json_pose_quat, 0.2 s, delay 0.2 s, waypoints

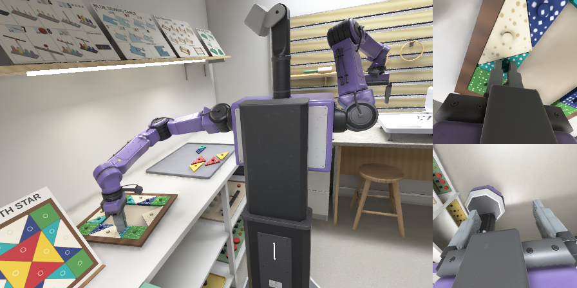R 475 -346 323, 0 0 -100, 0 -100 0, 94. L -316 529 33, 0 0 -100, 88 47 0, 12. Base. Camera -834 -142 564, 86 41 -32, 40 -91 -11
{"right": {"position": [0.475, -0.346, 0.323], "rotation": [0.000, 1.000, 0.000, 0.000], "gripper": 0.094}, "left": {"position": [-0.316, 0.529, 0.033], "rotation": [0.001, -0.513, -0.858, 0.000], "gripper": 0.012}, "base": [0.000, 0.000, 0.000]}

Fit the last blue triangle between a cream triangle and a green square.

{"right": {"position": [0.474, -0.345, 0.323]}, "left": {"position": [-0.316, 0.529, 0.035], "rotation": [-0.001, -0.512, -0.859, 0.002], "gripper": 0.032}}
